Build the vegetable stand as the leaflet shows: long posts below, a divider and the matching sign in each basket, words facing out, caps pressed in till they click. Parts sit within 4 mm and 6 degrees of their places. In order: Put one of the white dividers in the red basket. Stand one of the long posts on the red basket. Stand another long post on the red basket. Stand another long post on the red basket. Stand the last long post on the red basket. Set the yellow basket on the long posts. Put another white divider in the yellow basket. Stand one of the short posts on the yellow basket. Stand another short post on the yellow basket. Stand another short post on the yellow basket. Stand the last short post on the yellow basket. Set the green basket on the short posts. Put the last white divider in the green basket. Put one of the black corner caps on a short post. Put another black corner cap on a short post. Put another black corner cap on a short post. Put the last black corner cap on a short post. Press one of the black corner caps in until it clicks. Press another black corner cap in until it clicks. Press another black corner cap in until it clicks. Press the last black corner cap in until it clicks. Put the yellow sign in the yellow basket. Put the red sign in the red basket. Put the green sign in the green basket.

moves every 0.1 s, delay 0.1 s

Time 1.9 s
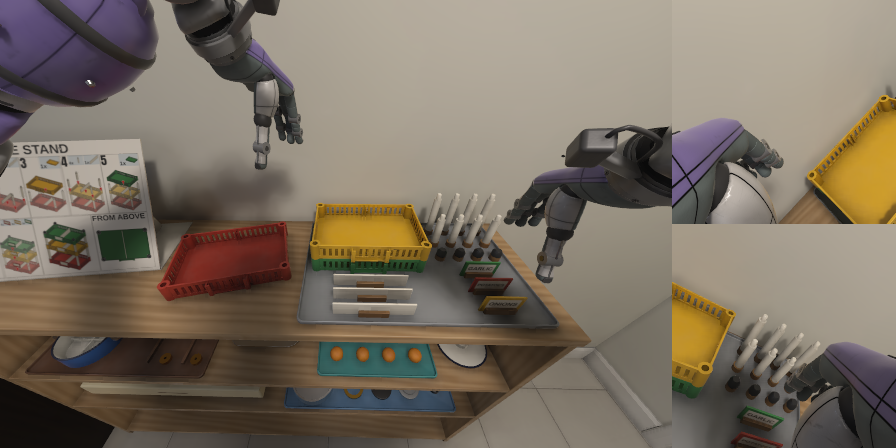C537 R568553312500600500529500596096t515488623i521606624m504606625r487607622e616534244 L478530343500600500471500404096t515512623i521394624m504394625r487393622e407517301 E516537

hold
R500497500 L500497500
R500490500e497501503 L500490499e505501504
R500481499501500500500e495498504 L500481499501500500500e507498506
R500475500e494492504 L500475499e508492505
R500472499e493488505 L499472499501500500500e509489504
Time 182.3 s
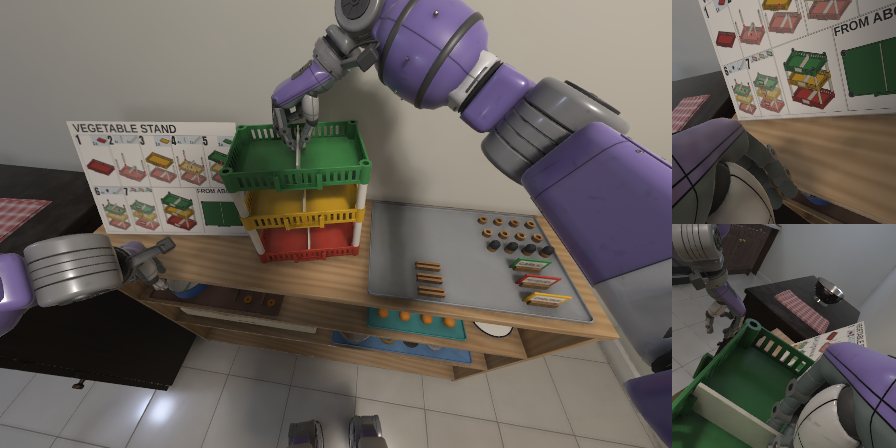C550 R481561355492600497401492493000t515539624i524553625m507553625r490543555e560534313 L408609307500600500569500428026t515474624i523432625m506433626r490460566e375534240 E496550

hold
Rt503517493
R500501500t501508497i498495498m499496498
Rt499500500i500501500m500501500
R500501500t500499500
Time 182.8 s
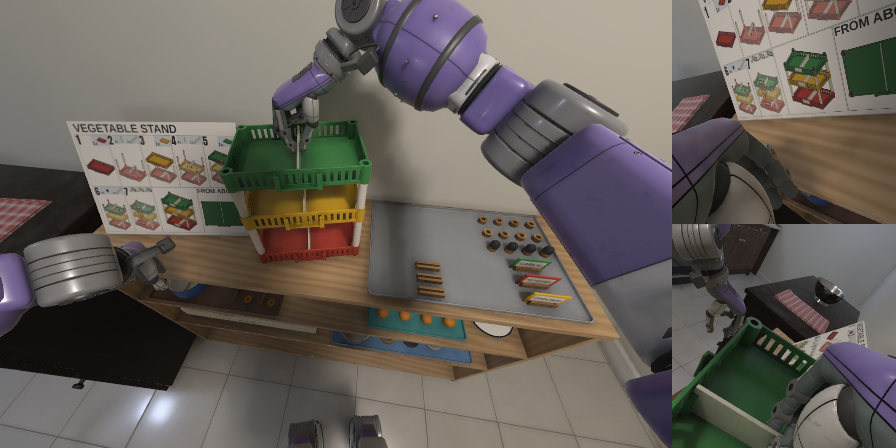C550 R481561355492600497401492493000t515538624i524553625m507554625r490543555e560534313 L408609307500600500569500428026t515474624i523432625m506433626r490460566e375534240 E496550

R500499500t500499500i500502500m500502500
R500490500t500498500i500502500m500502500e500491501
R501479500t500497500i500503500m500503500
R509473499500501500500t500491500i500509500m500510500r500498504
R519475497500503499500t500487500i500514500m500514500r500497506
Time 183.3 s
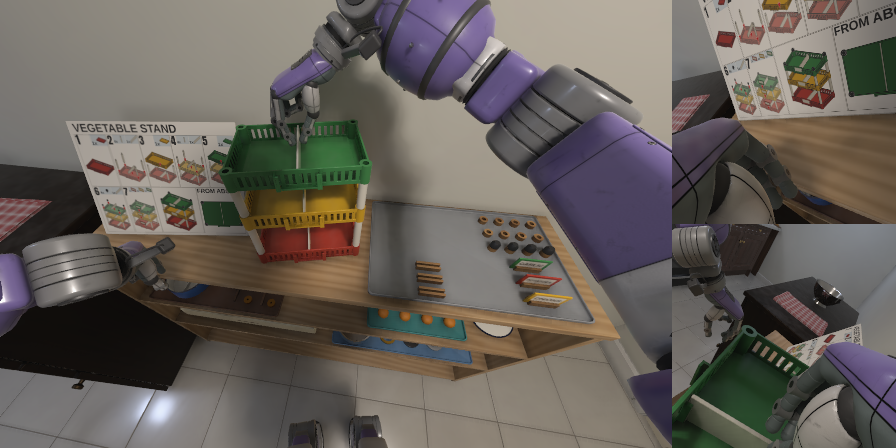C550 R484553355493600497400492494015t515531624i524560625m507561625r490542557e560530313 L409609307500600500569500428026t515474624i523432625m506433626r490460566e375534239 E496550

R535483496500506499500t500483500i500518500m500517500r500497507
R546493495500509499500t500487500i500514500m500513500r500499506
R553499494500510499500r500500505e550503484
R552502493500509499500m499503500r500501503e547503481
R552505494499509499500e545504478
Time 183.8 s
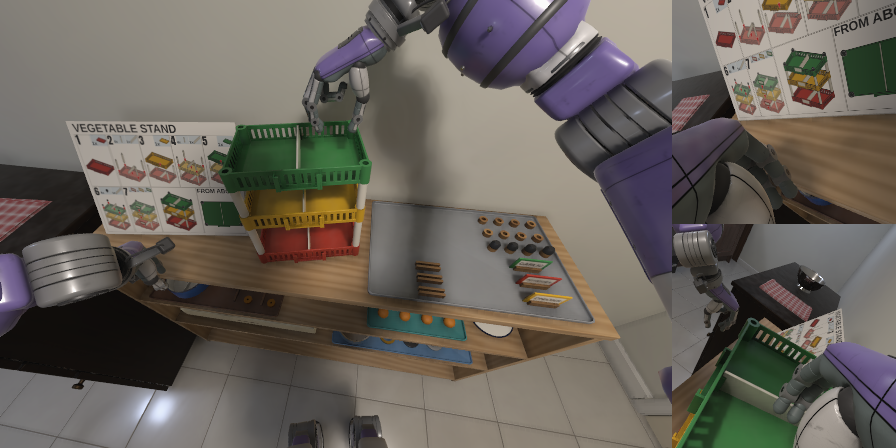C550 R506550352494600499401494508045t515517624i524577625m507577626r490540565e582530306 L408609307500600500569500428026t515474624i523432625m506433626r490460566e375534240 E496550

R553507494499510499500
R553507494500510499500
R553506494500509499500
R552507494499509499500
R552506494499509499500
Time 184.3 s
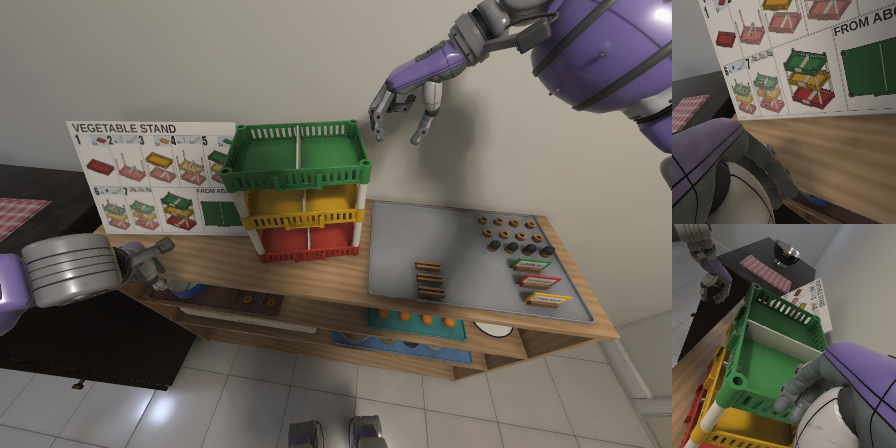C550 R534554349495600499403495526046t515516624i524577625m506577626r490540566e602533292 L408609307500600500569500428026t515474624i523432625m506433626r490460566e375534239 E496550

R552507494500509498500e528499469
R552507494500510498500e526497468
R552506494500510499500
R552507494499509499500
R552506494499509499500
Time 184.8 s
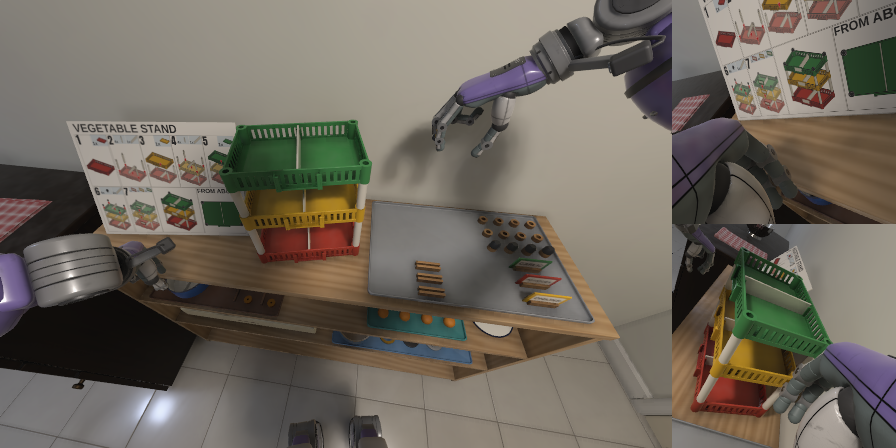C550 R562557345497600500409497542046t515516624i524577625m506577626r490540566e616533275 L408609307500600500569500428026t515474624i523432625m506433626r490460566e375534240 E496550

R553507494500510499500
R552508494500510499500
R552509494500510499500
R550516494500509498500
R544524495500508498500
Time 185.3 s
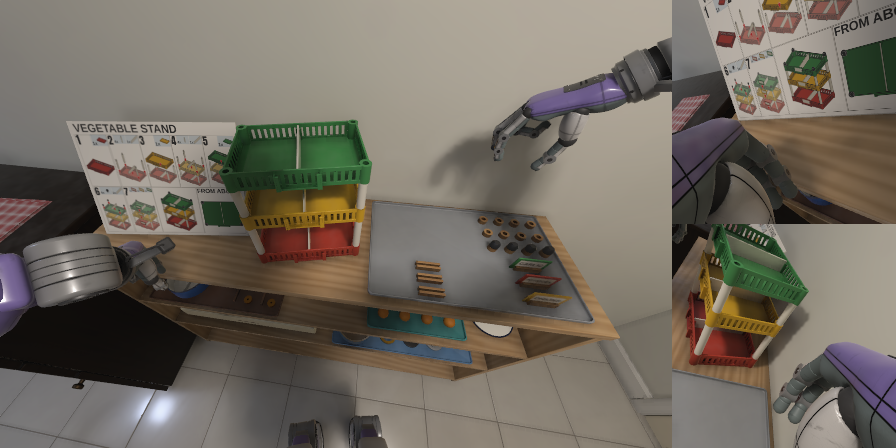C550 R589562342498600500418498558046t515516624i524577625m506577626r490540566e622532261 L408609307500600500569500428026t515474624i523432625m506433626r490460566e375534240 E496550

R537533496500507499500
R530537497500506499500
R523540497500505499500
R517541498500504499500
R512541499500503500500
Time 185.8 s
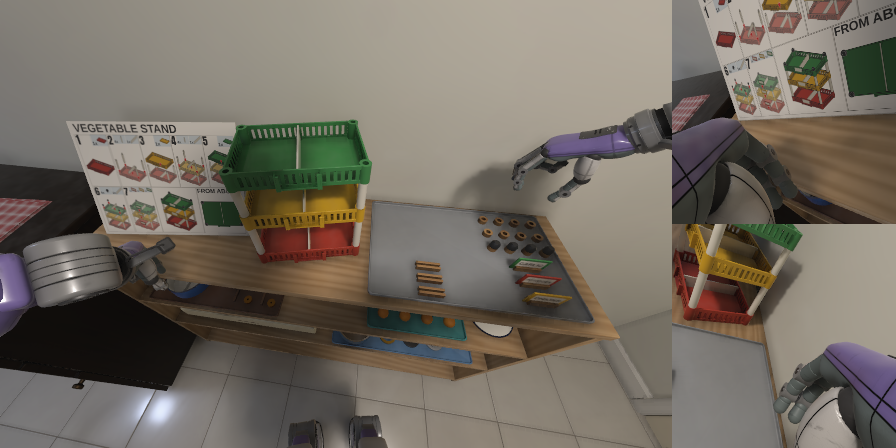C550 R605582340500600500425500566046t515516624i524577625m506577626r490540566e624533254 L408609307500600500569500428026t515474624i523432625m506433626r490460566e375534240 E496550

R510540499500502500500
R506538499
R504536499500501499500
R503535500
R502534500500501500500
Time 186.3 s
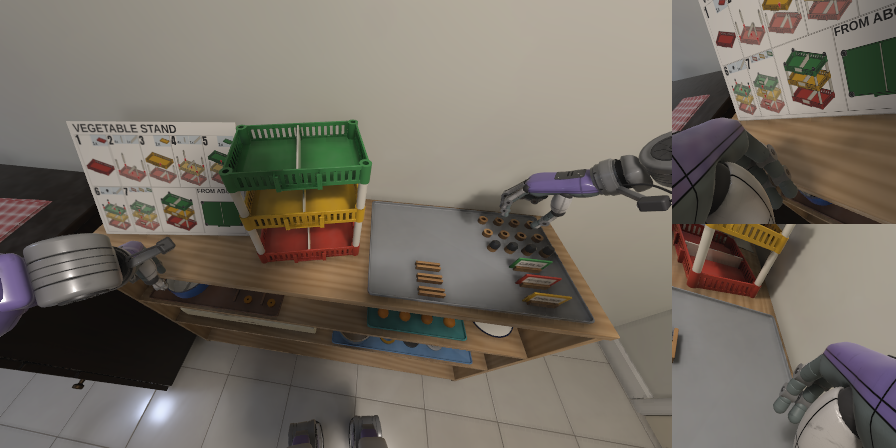C550 R608604340500600500427500568046t515516624i524577625m506577626r490540566e624537255 L408609307500600500569500428026t515474624i523432625m506433626r490460566e375534240 E496550

R501533500500501500500e498506507
R501530500
R500525500
R500520499
R500512500
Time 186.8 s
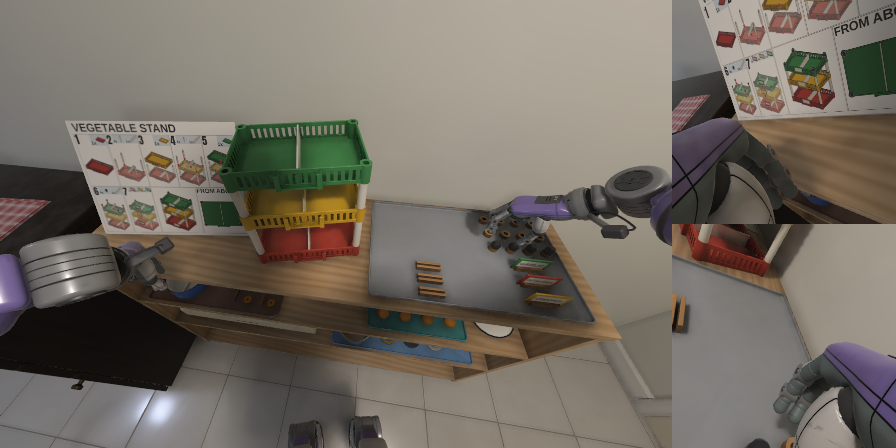C550 R609616339500600500427500568046t515516624i524577625m506577626r490540566e623540258 L409608307500600500569500428026t515474624i523432625m506433626r490460566e375534239 E496550

R500504500500501500500
hold
hold
R501506500t500504500i500497500m500497500
R501512501t500509500i500492500m500491500
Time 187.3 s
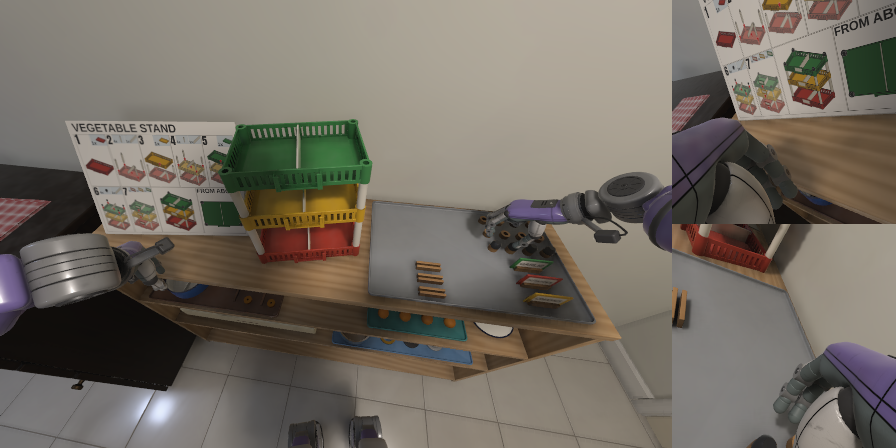C550 R609618339500600500428500569045t515517624i524576625m506577626r490540566e622541258 L409608307500600500569500428026t515474624i523432625m506433626r490460566e375534239 E496550

R500515501t500513500i500488500m500488500
R499515500t500512500i500488500m500487500
R500511500t500511500i500488500m500488500
R500506500t500508500i500495500m500494500
R500503500t500500499i500499499m500499499
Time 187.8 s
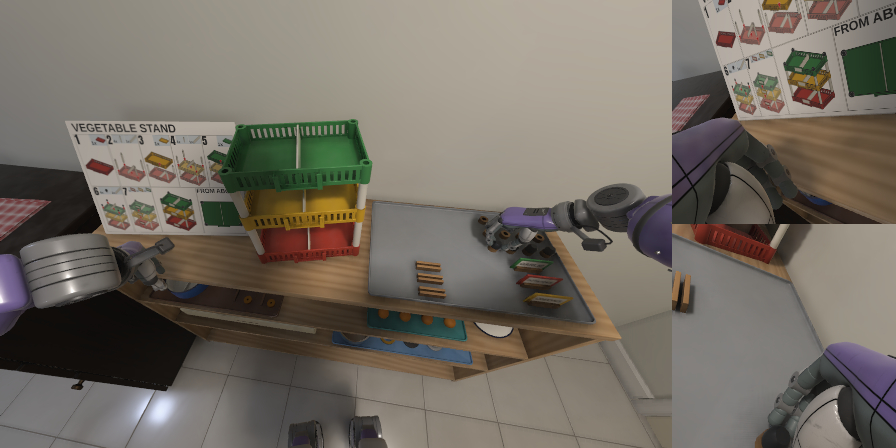C550 R609624340500600500428500569017t515530625i524562626m506561627r490540566e621544260 L409608307500600500569500428026t515474624i523432625m506433626r490460566e375534239 E496550

Rt501506497i499497498m500497497r500500499
Rt502513495i498493497m500493496r500500497
Rt502516495i498492498m500491497
Rm500491497r500500497
Ri499491498r500500497
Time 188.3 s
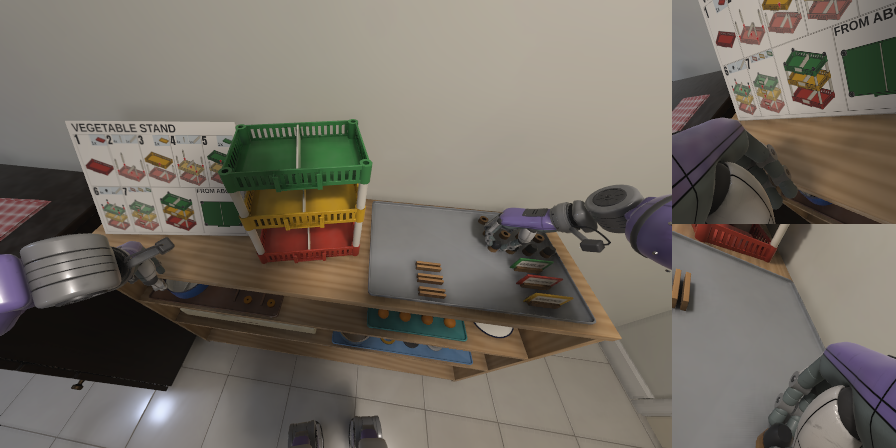C550 R609625340500600500428500569015t515532624i524562625m506562626r490540563e621544260 L409608307500600500569500428026t515474624i523432625m506433626r490460566e375534239 E496550

hold
Rr500500497
hold
R500498499i498492497r500501497
R500495499
